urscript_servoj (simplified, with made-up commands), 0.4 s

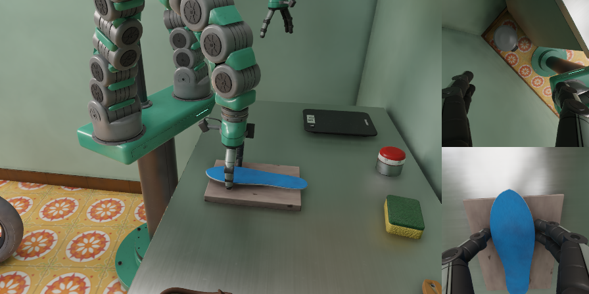R joints 8 9 3 22 -7 22 -120, 576 -320 947, -3 -1 -100, -39 92 0, 67, tips 0 -47 145, 12 37 147, -12 39 147. L joints 12 -4 22 24 -43 33 62, 332 433 1119, 0 0 -100, -36 -93 0, 126, tips 0 75 145, 12 -74 147, -12 -74 147. Camera 932 -916 1421, -47 72 -50, 84 54 -1
right: servoj([0.1334, 0.1520, 0.0575, 0.3907, -0.1293, 0.3832, -2.1005])
right: rq_move(119)
right: set_thumb([0.000, -0.047, 0.145])
right: set_index([0.012, 0.037, 0.147])
right: set_middle([-0.012, 0.039, 0.147])
left: servoj([0.2078, -0.0744, 0.3809, 0.4245, -0.7468, 0.5672, 1.0789])
left: rq_move(0)
left: set_thumb([0.000, 0.075, 0.145])
left: set_index([0.012, -0.074, 0.147])
left: set_middle([-0.012, -0.074, 0.147])

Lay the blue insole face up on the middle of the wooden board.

right: servoj([0.1320, 0.1300, 0.0643, 0.3727, -0.1406, 0.4284, -2.1108])
right: rq_move(58)
right: set_thumb([0.000, -0.063, 0.145])
right: set_index([0.012, 0.059, 0.146])
right: set_middle([-0.012, 0.055, 0.147])
